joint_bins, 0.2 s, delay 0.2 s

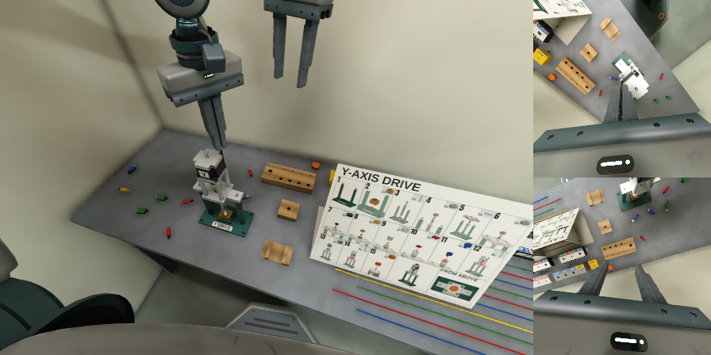R joints 131 3 -120 71 -42 83 89, 625 32 1187, -1 0 -100, 57 82 0, 60. L joints 142 34 -126 124 -54 69 116, 454 169 1108, -1 0 -100, -73 69 0, 3. Torso joints 677. Base. Head 9 50. Camera 132 13 1397, 63 10 -77, 15 -99 0

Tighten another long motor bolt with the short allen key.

128 128 128 129 128 128 128 120 126 129 131 129 126 129 134 1 128 128 128 128 128 128
